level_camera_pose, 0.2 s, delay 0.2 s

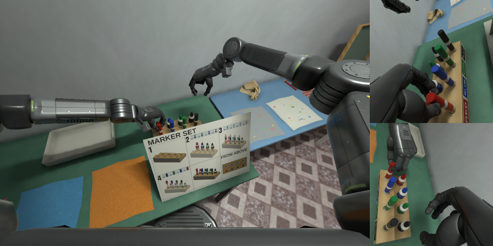R 71 426 509, 0 100 0, -97 0 26, 30, tips 15 24 125, 24 70 125, 6 69 125, -10 40 66, -22 39 59. L -124 539 402, 6 100 4, -66 7 -75, 11, tips 15 -34 124, 24 -60 125, 6 -60 124, -10 -43 56, -22 -42 51. Base. Head 0 52. Camera 679, 0 79 62, 100 0 0
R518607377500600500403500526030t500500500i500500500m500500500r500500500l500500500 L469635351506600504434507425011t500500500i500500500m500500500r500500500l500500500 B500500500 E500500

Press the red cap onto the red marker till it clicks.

Ri500501500m500501500 L469638350506600504434507425000t503485496i498510497m500506498
